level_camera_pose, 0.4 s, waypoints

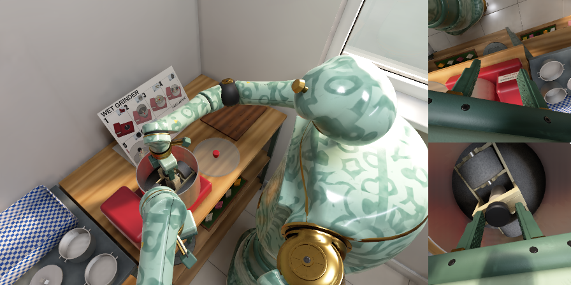R -170 763 472, 1 100 1, 57 0 -82, 48. L -101 657 190, -1 100 0, -93 -1 -37, 58. Base. Camera 968, 0 78 62, 100 0 0
R457691368501600501557500418048 L475664297499600500407499463058 B500500500

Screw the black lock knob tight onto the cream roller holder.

R457691368501600500599500483048 L475664298
